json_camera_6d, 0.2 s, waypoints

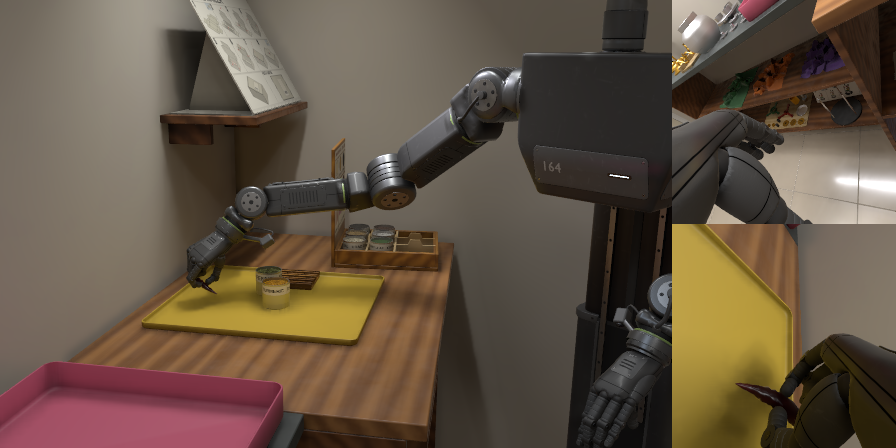R -280 129 1483, -27 86 44, -67 15 -72, 5, tips 15 26 90, 15 49 91, 6 38 55, -8 34 49, -18 34 45. L 381 289 995, 0 97 24, 86 -12 49, 81, tips 13 10 103, 18 -89 104, 3 -90 105, -11 -90 102, -24 -88 86. Base. Camera 521, 0 -97 -24
{"right": {"position": [-0.280, 0.129, 1.483], "rotation": [0.686, 0.492, -0.536, -0.674, 0.151, -0.723], "gripper": 0.005, "thumb": [0.015, 0.026, 0.090], "index": [0.015, 0.049, 0.091], "middle": [0.006, 0.038, 0.055], "ring": [-0.008, 0.034, 0.049], "little": [-0.018, 0.034, 0.045]}, "left": {"position": [0.381, 0.289, 0.995], "rotation": [-0.506, -0.203, 0.838, 0.863, -0.119, 0.492], "gripper": 0.081, "thumb": [0.013, 0.010, 0.103], "index": [0.018, -0.089, 0.104], "middle": [0.003, -0.090, 0.105], "ring": [-0.011, -0.090, 0.102], "little": [-0.024, -0.088, 0.086]}, "base": [0.000, 0.000, 0.000]}

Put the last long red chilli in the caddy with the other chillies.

{"right": {"position": [-0.232, 0.097, 1.503], "rotation": [0.631, 0.526, -0.570, -0.724, 0.137, -0.676], "gripper": 0.002, "thumb": [0.015, 0.028, 0.089], "index": [0.015, 0.048, 0.091], "middle": [0.006, 0.037, 0.056], "ring": [-0.008, 0.034, 0.049], "little": [-0.018, 0.034, 0.045]}, "left": {"position": [0.381, 0.289, 0.995], "rotation": [-0.506, -0.203, 0.838, 0.863, -0.118, 0.492], "gripper": 0.081, "thumb": [0.013, 0.010, 0.103], "index": [0.018, -0.089, 0.104], "middle": [0.003, -0.089, 0.105], "ring": [-0.011, -0.090, 0.102], "little": [-0.024, -0.088, 0.086]}, "base": [0.000, 0.000, 0.001]}
